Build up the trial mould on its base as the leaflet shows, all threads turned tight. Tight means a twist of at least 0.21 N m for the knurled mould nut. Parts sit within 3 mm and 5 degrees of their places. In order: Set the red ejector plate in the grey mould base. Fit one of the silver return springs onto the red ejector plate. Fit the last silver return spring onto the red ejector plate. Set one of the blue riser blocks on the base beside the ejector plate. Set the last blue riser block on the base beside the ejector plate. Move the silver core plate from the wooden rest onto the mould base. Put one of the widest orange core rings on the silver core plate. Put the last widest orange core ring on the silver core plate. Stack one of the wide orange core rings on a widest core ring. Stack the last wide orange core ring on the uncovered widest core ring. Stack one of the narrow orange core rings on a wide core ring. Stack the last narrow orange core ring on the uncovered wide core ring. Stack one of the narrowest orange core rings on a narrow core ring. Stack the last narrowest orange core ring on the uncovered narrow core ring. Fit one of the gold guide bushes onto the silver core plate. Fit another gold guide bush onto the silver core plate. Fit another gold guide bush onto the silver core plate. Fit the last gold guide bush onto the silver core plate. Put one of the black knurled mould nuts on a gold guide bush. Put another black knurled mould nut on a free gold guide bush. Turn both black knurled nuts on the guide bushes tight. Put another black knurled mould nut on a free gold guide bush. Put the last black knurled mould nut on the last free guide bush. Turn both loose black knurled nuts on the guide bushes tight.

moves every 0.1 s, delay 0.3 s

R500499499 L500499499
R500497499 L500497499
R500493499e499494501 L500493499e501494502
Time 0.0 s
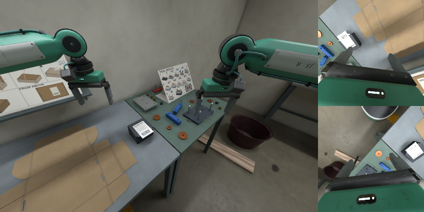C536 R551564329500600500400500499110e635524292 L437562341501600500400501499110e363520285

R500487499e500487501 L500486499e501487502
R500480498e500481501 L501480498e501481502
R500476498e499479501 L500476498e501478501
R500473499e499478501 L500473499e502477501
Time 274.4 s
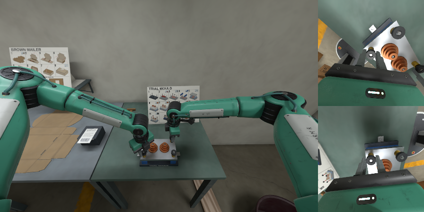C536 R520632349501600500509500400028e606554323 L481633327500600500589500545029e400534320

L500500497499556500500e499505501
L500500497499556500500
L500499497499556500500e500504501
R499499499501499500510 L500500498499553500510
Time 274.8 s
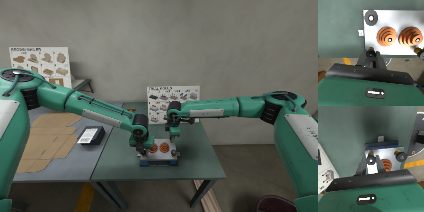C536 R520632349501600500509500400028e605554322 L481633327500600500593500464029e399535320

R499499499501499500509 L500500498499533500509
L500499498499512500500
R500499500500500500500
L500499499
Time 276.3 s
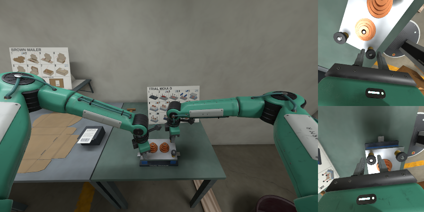C536 R520632350501600500510500401037e605554323 L481633327500600499537499407038e398537320

R500499499499443500500 L500500499500442500500
R500499499500442500500 L500500499500442501500e503498501
R500499499500443500500 L500500499500442501500
R500499499500443500500e498498501 L500499499500442500500e502497500
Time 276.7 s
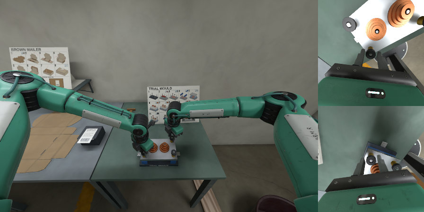C536 R520632350500600500569500428037e606555323 L482633327501600499587499451038e399535320

R500499499499443500500 L500499499500442500500
R500499499499443500500 L499499499500442501500e502495500
R500499499500443500500 L500499499500442501500
R500499499500443500500 L500499499501441500500
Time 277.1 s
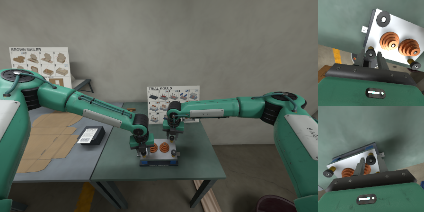C536 R520632350500600500600500505037e606554322 L481633327500600499594500535038e399534320

R500499499500443499500e498500501 L500499499501441500500e502497500
R500499499500442500500 L500499499500442500500
R500499499499442500500 L500499499500442500500e505497501
R500500499499443500500 L500500499500442501500
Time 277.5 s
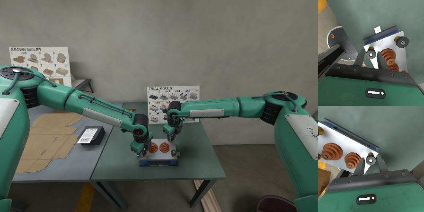C536 R520632350500600500562500579037e606554323 L481633327500600500533500594038e400532320

R499499499499443500500 L500499499500442500500e504495500
R500499499500443500500 L500499499500442500500
R500499499500443500500e498498501 L500499499500442500500e505496500
R500499499500443499500 L500500499500442500500
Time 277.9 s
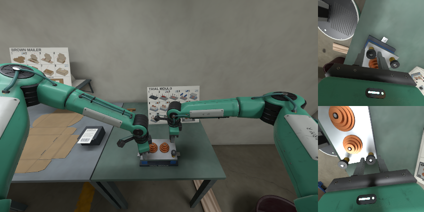C536 R520633350500600500481500598037e606555323 L481634327500600499449500586038e402531320

R500499499499443499500 L500499499500442500500e505496500
R500499499499443500500 L499499499500442500500
R500499499499447500500 L500499499500441501500e505494500
R500499499500467500500 L500499498500441501500
